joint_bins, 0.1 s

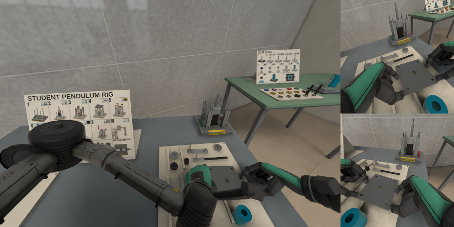R joints 65 100 -79 132 101 -19 20, 406 -223 784, -10 58 -81, 99 15 -2, 21, tips 15 22 125, 15 71 126, 7 44 74, -10 40 66, -22 39 60. L joints 93 20 -101 130 29 -87 132, 383 -96 792, 6 -41 -91, -99 -17 1, 21, tips 15 -21 124, 15 -72 125, 6 -43 74, -10 -40 66, -22 -39 59. Torso joints 153. Base. Head 6 21. Camera 202 10 1209, 81 10 -57, 10 -99 -3

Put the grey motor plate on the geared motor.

127 127 129 129 122 128 134 57 128 128 128 128 128 128 128 128 128 128 128 128 128 128 128 128 126 128 126 128 128 128 57 128 128 128 128 128 128 128 128 128 128 128 128 128 128 128 128 128 128 128 128 128
